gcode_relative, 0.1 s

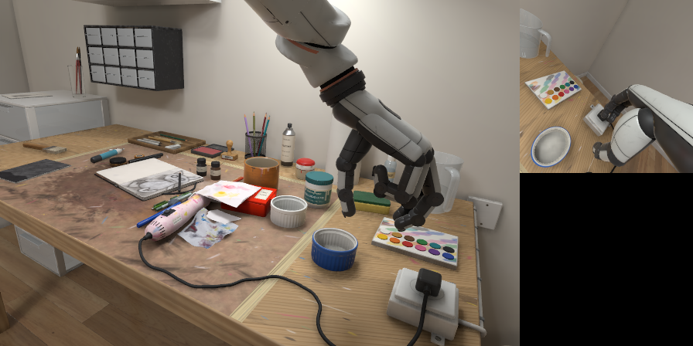R 435 -600 157, 1 3 -100, -50 -86 -3, 59, tips 21 27 177, 34 106 178, 9 107 178, -14 57 94, -30 56 85. Camera 23 -292 392, 90 -25 -35, -25 -97 4

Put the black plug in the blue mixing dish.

G91 G1 X-13.1 Y-17.6 Z-8.1 A-0.1 B0.4 C-3.5 S59.0
